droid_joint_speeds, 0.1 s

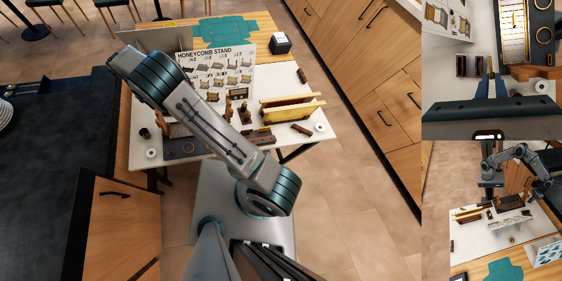R joints -65 55 -14 68 -1 68 130, 426 485 980, 8 -28 -96, -96 -28 0, 13. Torso joints 611. Base. Head 8 66. Camera -18 159 1599, 40 6 -91, 14 -99 0

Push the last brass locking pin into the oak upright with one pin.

[-0.21, 0.27, 0.04, -0.05, 0.06, -0.17, 0.26, 0.93, 0.000, 0.000, 0.000, 0.00, 0.00, 0.00]
